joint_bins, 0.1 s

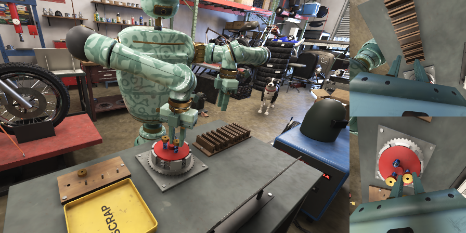R joints 108 19 -111 87 -103 87 -93, 510 -76 976, -1 1 -100, 74 67 0, 24. L joints 100 44 -86 117 -124 116 107, 416 170 1041, -1 1 -100, 95 -31 -1, 34. Torso joints 332. Base. Camera 951 -299 1304, -81 39 -43, 40 91 6

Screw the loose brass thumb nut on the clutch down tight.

126 130 131 129 126 129 167 1 128 128 128 128 128 128 128 79 128 128 128 128
